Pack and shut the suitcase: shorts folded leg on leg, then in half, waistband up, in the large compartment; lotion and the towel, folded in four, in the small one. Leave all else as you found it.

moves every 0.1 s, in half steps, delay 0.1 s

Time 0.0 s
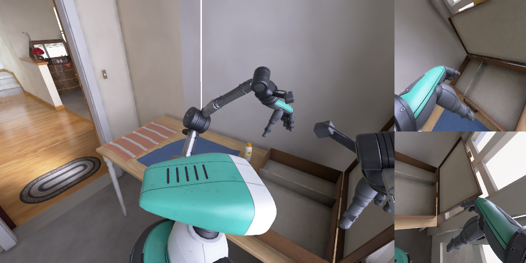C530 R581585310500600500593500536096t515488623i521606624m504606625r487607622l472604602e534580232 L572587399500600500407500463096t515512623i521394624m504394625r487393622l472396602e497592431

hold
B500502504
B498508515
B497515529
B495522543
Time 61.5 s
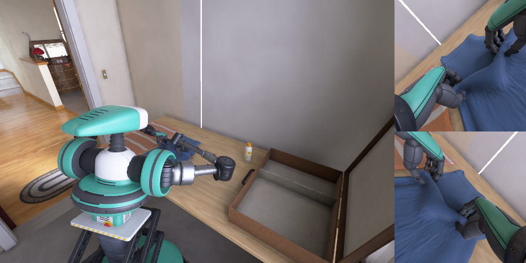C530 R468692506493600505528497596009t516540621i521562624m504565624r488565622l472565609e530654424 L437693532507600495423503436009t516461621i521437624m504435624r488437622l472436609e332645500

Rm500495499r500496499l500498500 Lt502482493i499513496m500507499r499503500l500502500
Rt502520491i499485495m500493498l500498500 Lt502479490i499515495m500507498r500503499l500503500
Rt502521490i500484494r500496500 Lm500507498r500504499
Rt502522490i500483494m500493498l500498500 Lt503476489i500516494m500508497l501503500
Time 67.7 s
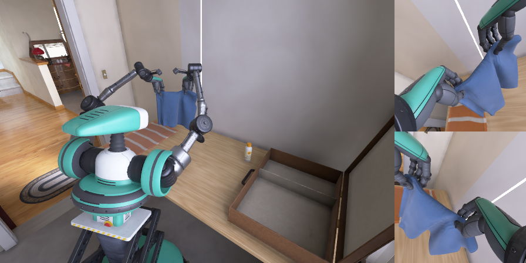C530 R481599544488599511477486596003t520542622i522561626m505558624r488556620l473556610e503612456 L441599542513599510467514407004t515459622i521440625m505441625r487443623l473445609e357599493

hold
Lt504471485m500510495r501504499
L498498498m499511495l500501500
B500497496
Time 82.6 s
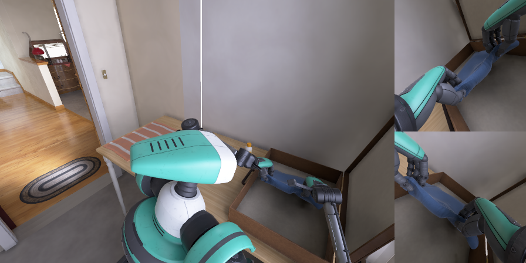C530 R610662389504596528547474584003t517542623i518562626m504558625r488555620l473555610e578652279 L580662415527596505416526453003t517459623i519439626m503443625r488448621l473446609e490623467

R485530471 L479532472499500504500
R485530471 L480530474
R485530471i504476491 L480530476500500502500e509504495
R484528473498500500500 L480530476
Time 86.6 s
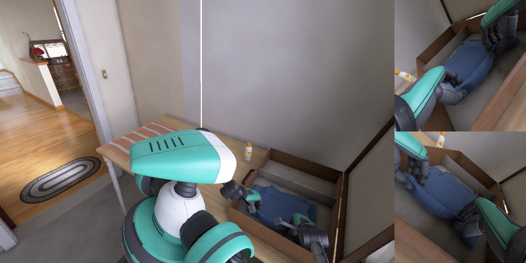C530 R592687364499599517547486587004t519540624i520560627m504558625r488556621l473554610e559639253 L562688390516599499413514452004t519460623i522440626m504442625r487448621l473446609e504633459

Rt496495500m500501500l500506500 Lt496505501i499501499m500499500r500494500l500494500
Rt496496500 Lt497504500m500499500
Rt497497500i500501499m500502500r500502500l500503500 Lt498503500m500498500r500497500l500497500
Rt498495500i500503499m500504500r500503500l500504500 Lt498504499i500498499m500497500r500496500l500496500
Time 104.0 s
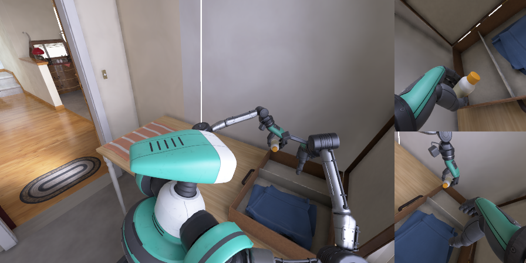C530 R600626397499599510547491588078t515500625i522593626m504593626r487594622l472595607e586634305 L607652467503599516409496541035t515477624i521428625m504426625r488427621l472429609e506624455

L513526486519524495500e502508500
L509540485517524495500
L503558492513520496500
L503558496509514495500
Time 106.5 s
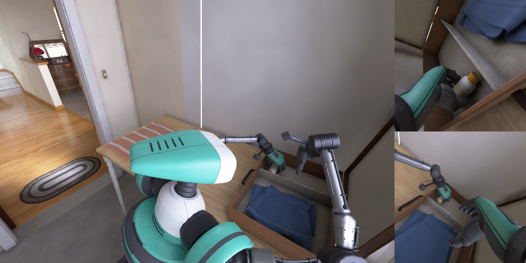C530 R600626397499599510547491588078t515500625i522593626m504593626r487594622l472595607e586634306 L611690463514593533421490561035t515477624i521428625m504426625r488427621l472429609e504640459

L500504500
L500506500
hold
hold
Lt501485497i500508499r501501500
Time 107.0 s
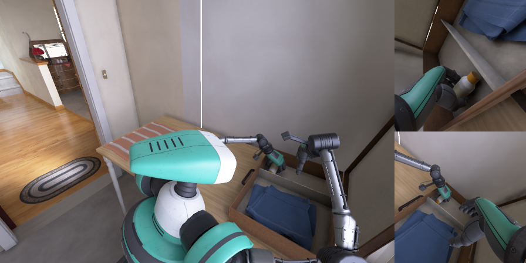C530 R600626397499599510547491588078t515500625i522593626m504593626r487594622l472595607e586634306 L611690463514593533421490561035t515477624i521428625m504426625r488427621l472429609e504640459

L500502500500500502500t501490498i500505499m500503499
Lt500497500i500502500m500501500r500501500
Lt500501500i500499500m500499500r499500500l500499500
Lt500501500i500499500m500499500r499499500l500498500
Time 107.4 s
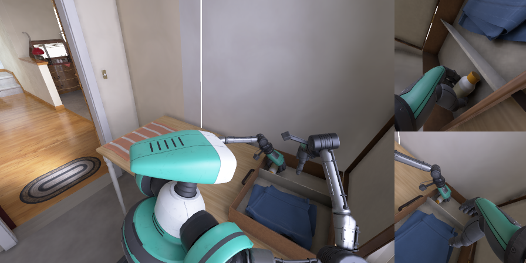C530 R600626397499599510547491588078t515500625i522593626m504593626r487594622l472595607e586634306 L611690463513594533421490561036t515478625i521427625m504426625r488427621l472429609e504640458

Li500499500m500498500r500498500
Li500499500m500499500
L500500498t500502500i500497500m500498500r500498500l500498500
Lt500503500i500495500m500498500r500497500l500497500
Lt500502500i500496500m500499500r500499500
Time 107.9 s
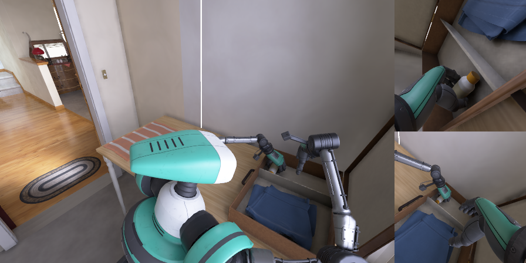C530 R600626397499599510547491588078t515500625i522593626m504593626r487594622l472595607e586634306 L611690463513594533421490561039t515480624i521426625m504424625r487425621l472427609e504640458

L502500498t500505500i500493500m500497500r500496500l500492500
Lt500503500i500495500m500499500r500498500l500494500
Lt500504500i500493500m500497500r500497500l500494500
L500500498r500498500
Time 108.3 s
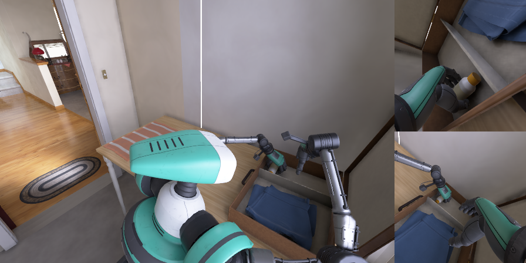C530 R600626397499599510547491588078t515500625i522593626m504593626r487594622l472595607e586634306 L611690463513594533421490561048t515484624i521421625m504421625r487421621l472420610e505640458

hold
L500498500i501497500
L500488500i501498500
L500476500i501499500
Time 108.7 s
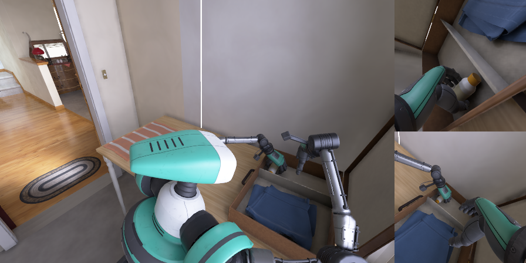C530 R600626397499599510547491588078t515500625i522593626m504593626r487594622l472595607e586634306 L611690463513594533421490561053t515486624i521417625m504419625r487419621l472417610e505640458

L500460500i500503500
L498448500t500502500m500499500r500499500l500499500
L500434500e503466496
L500430500t500501500e503464492
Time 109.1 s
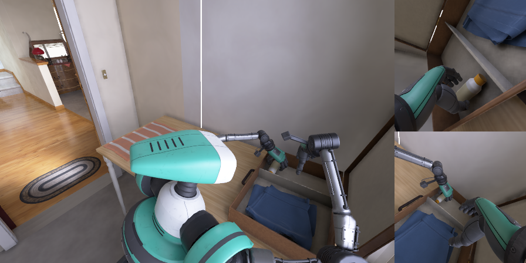C530 R600626397499599510547491588078t515500625i522593626m504593626r487594622l472595607e586634306 L611683463513594533421490561053t515487624i521418625m504419625r487419621l472417610e505637458

L500452498e503478494
hold
hold
hold
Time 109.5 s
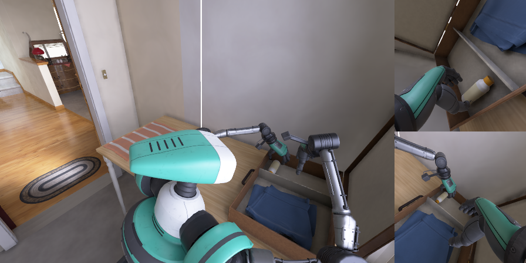C530 R600626397499599510547491588078t515500625i522593626m504593626r487594622l472595607e586634305 L611673463513594533421490561054t515488624i521418625m504419625r487419621l472416610e505632457

R498500500 L498482502498500502500t500501500r500499500l500499500
R498502500t500501500l500499500 L496464499498498502500t500502500i500498500m500498500r500498500l500498500
R500504498t501503500m500499500 L491446496493490503500r500498500
R500506498t500501500 L482434497491484505500t500502500i500498500m500498500r500497500l501498500
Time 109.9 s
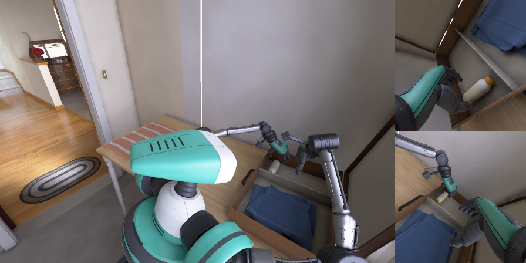C530 R600626397499599510547491588078t515500625i522593626m504593626r487594622l472595607e586634305 L611670463512594532421490561055t515488624i521418625m504418625r487418621l472415610e506631456

R500506500t500502500i499499500 L476432496489480502500t500502500
R498506500t500507500i499496500m500497499r500499500 L471436493489476502500t500502500i500498500m500498500r500498500l500498500e477464514
R498506500t500499500i500501500m500500499 L469442490487474502500t500502500l500499500e471464515
R500506500t500498500i500501500m500501500 L467446490487472502500t500502500i500498500m500498500r500498500l500499500
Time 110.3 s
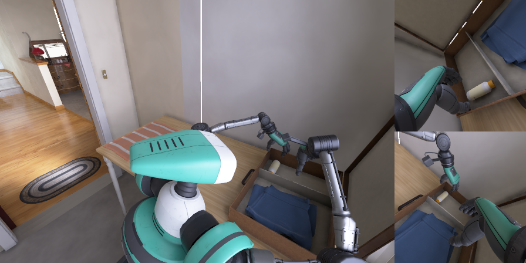C530 R600628397499599510547491588073t515504625i521591626m504591625r487593621l472594607e586635305 L606656461506596526413492549059t515491624i521416625m504416625r487415621l473412609e502624458

R500506500500502500500 L465454490490472500500m500498500
R500504500498506500500 L465462490490474500500t500502500i500498500m500498500r500498500l500499500
R500502500498508500500 L468468488490474500500
R498502500498510500500m500499500l500499501 L466472486490472498500t500502500m500499500r500499500l500499500
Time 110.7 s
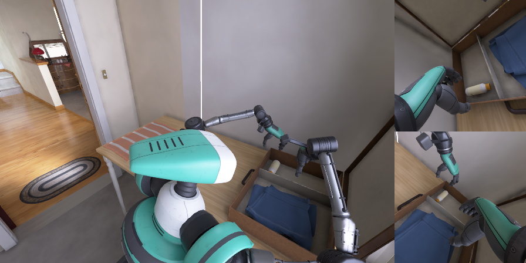C530 R601629397499600510549492587075t515502625i521592626m504592625r487593621l472594607e586635304 L599646459502598519405496530064t515492624i521414625m504413625r487413621l472411609e495618462

R498504500500514502500t500502500 L464476486490472498500m500499500
R500502500500514502500t500508500i500497500m500497500 L464476486492472499500i500499500m500499500r500499500l500498499
R500502500498514500500t500499500i500502500m500499500 L464480486492472499500m500499500
R500502500498516500500t500504500i500498500m500498500r500499500 L464480486492472499500t500501500i500498500m500499500r500498500
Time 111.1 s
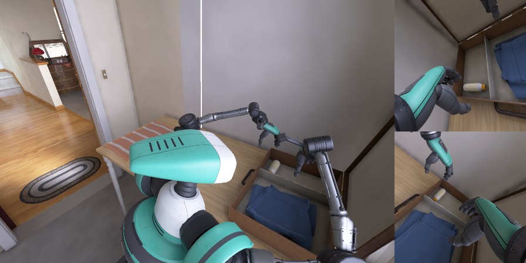C530 R601630397499600509557493582072t515505625i521591626m504591625r487593621l472593608e586635305 L591640456500599512401499510066t515494624i521413625m504412625r487412621l472410609e488615466

R500502500498516502500t500496500i500500499m500501500 L464482486492472499500m500499500e470482507
R498500500498516502500 L464482484492472499500t500502500m500499500l500499500e471480505
R500500500498516502500i500501500 L464484484490472498500m500499500
R500498500498516502500 L464480484491472496500i500499500m500499500r500499500l500499500
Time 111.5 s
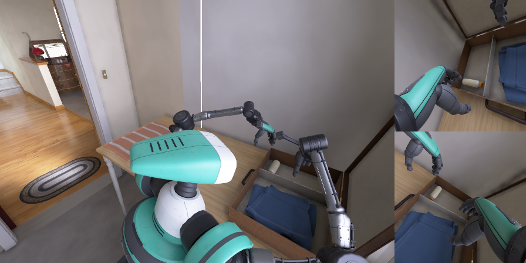C530 R601630397499600508566495575072t515504625i521591625m504591625r487592621l472593608e586634306 L584637452500600506401501488069t515495625i521411625m504411625r487410621l472408608e481612468

R498504500498516502500 L462484485492472499500m500499500
R500502500498516500500i500499500 L464486486492472499500t500501500m500499500
R500502500498516500500 L464488484492472499500m500499500
R500502500498516502500 L464486484494474499500
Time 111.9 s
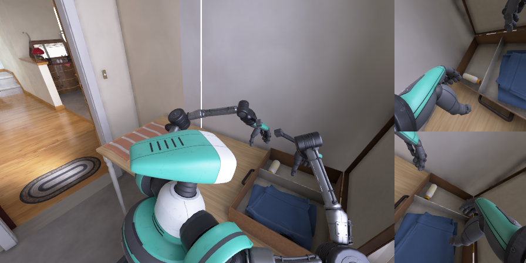C530 R601631397499600507575496566074t515503625i521591626m504591625r487592621l472593608e586633308 L576633449502600500405502468071t515496625i521410625m504410625r487409621l472408608e475610469

R498500500498512502500 L473488489494480499500
R498500500498508502500 L485494493496488499500
L492498497
L498498500500498500500
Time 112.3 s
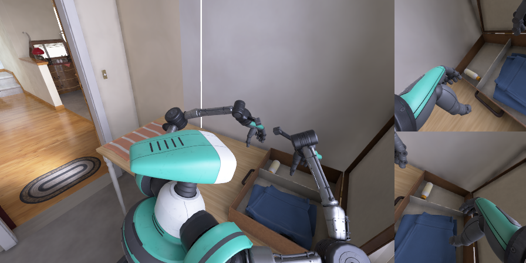C530 R600631397498600505581498559074t515503625i521591626m504591625r487592621l472593608e586632310 L570631446504600496412501453071t515497625i521410625m504410625r487409621l472408608e472609469

hold
hold
hold
B499502501
B498506502
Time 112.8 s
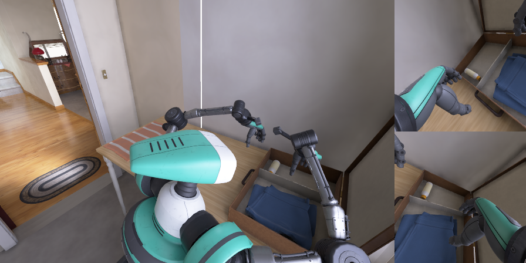C530 R601631397498600505581499559074t515503625i521591626m504591625r487592621l472593608e586631310 L570631446504600496412502453071t515497625i521410625m504410625r487409621l472408608e471609469

B497511503
B496516504
L496500501 B495521505
B494525506
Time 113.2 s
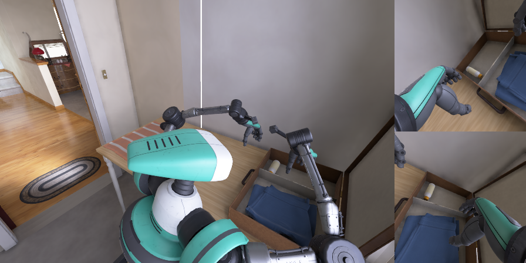C530 R597631401498600505580499560074t515503625i521591626m504591625r487592621l472593608e583631314 L566631450504600496412501452071t515497625i521410625m504410625r487409621l472408608e467609473

B493529508
B491533509
B490536510
B489540511
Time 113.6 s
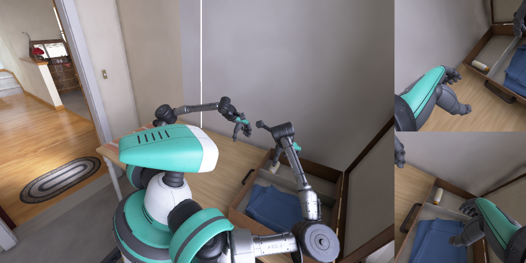C530 R586631413498600505579499561074t515503625i521591626m504591625r487592621l472593608e574631325 L554631461504600496413501450071t515497625i521410625m504410625r487409621l472408608e455609481

B489544512
B488547512
B487550513
B486553514
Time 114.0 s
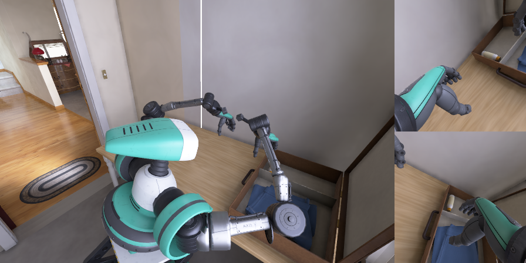C530 R570631431498600505577499564074t515503625i521591626m504591625r487592621l472593608e561631343 L536631477504600496415501447071t515497625i521410625m504410625r487409621l472408608e436609494

B485555515
B484557516
B484559516
B484560516
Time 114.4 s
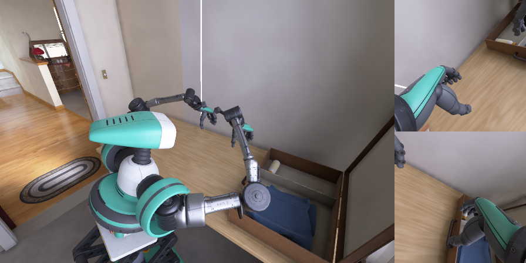C530 R547631452498600505574499568074t515503625i521591626m504591625r487592621l472593608e542631364 L511631497504600497418501443071t515497625i521410625m504410625r487409621l472408608e411609510

B483561517
B483562517
B483563517
B483563517
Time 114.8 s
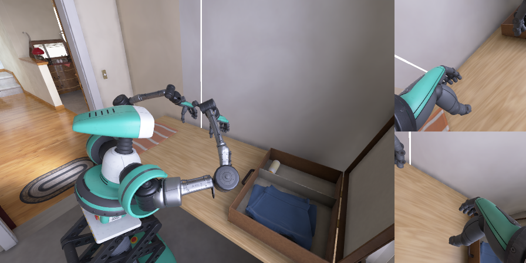C530 R521631475497600505570499571074t515503625i521591626m504591625r487592621l472593608e521632386 L483631518504600497421501439071t515497625i521410625m504410625r487409621l472408608e382609525

B483563517
B484562517
B484561516
B484560516
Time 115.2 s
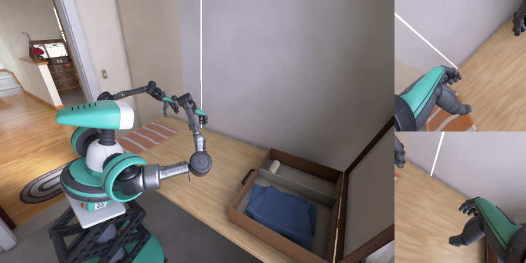C530 R493631497497600504566499575074t515503625i521591626m504591625r487592621l472593608e498631408 L453631538505600497424501435071t515497625i521410625m504410625r487409621l472408608e352609540

B484559516
B484557515
B485554514
B486551514
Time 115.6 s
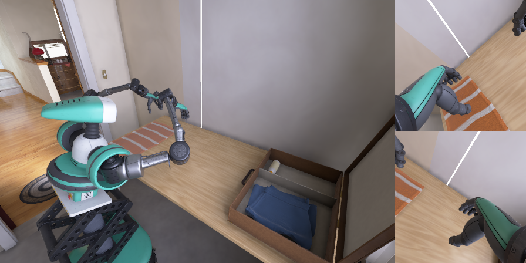C530 R466631516497600504563499578074t515503625i521591626m504591625r487592621l472593608e475631428 L424631556505600497427501431071t515497625i521410625m504410625r487409621l472408608e323609553

B487549514
R502500498 B488546513
B489543511
B490539510
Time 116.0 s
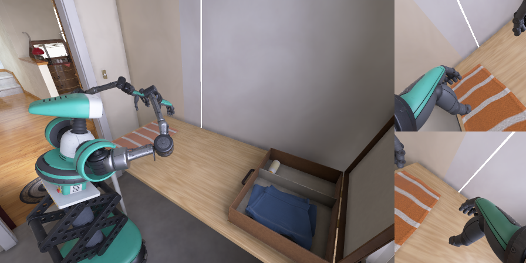C530 R443631531497600504560499580074t515503625i521591626m504591625r487592621l472593608e455631443 L399631569505600497430501429071t515497625i521410625m504410625r487409621l472408608e298609562

B491536510
B492532509
B492527507
B494523506
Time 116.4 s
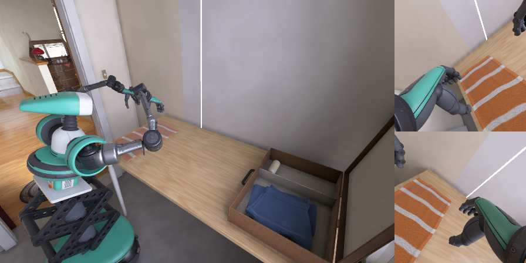C530 R425631542497600504557499582074t515503625i521591626m504591625r487592621l472593608e440631454 L380631578505600497432501426071t515497625i521410625m504410625r487409621l472408608e280609568

B495519505
B496514504
L502500500 B497510503
hold
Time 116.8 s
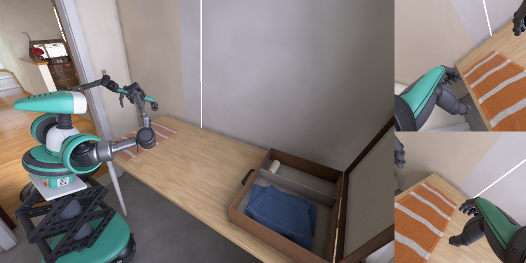C530 R415631547497600504556499583074t515503625i521591626m504591625r487592621l472593608e432632460 L370631583505600497433501425071t515497625i521410625m504410625r487409621l472408608e270609571

hold
hold
hold
hold
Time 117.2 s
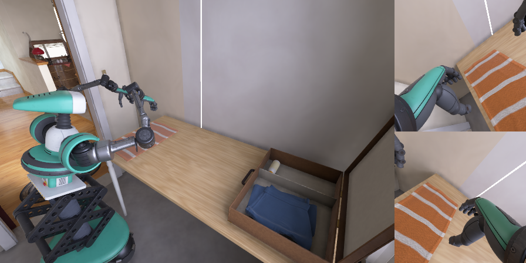C530 R415631548497600504556499583074t515503625i521591626m504591625r487592621l472593608e431631461 L369631583505600498434501425071t515497625i521410625m504410625r487409621l472408608e268609571

hold
R500518498t500499500r500499500 L500518500
R505538497500502500500t500504500i500497500m500498500r500498500l500499500 L502540500500498500500i500501500
R507562497t500500499i500499500m500499500 L502562500t500499500m500501500
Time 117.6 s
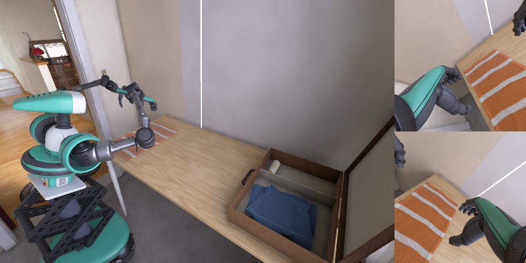C530 R414632548497600504556498583074t515502625i521591626m504591625r487592621l472593608e431632460 L369632583505600498434502425071t515497625i521410625m504410625r487409621l472408608e268609572

R507578497500502500500t500501500i500499500m500499500l500499500 L502576500500498500500r500501500l500501500
R507584497500504500500t501510500i500494500m500496500r500499500 L502586500500496500500t501496500i499503500e492526509
R507584495500504500500t500502500i500499500m500499500r500499500l500499501 L504586501t500499500i500501500m500501500r500502500e495522507
R507584495t500507500i500497500m500498500r500499500 L504584501500496500500t500497500i500502500m500502500
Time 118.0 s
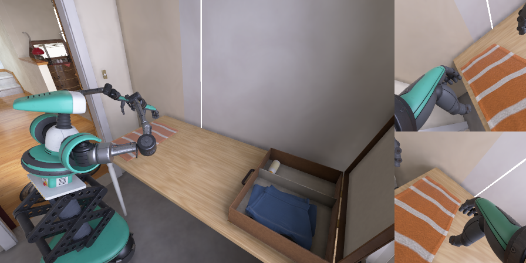C530 R416648547497600504557499582068t515506625i521587626m504589625r487590621l472591608e433640455 L369648584505600498435501424069t515495625i521412625m504410625r487410621l472409608e267615574

R509586495500504500500t500497500i500502500r500498500l500498501 L502586500t500499500i500500501l500501501
R509586497 L502586500500496498500i499500500
R507586495500502500500i500501500e501528472 L502586500i499500500r500501500l500502501e503526507
R507584495502504500500e501526472 L502584500500496500500t500496500i500503500m500501500
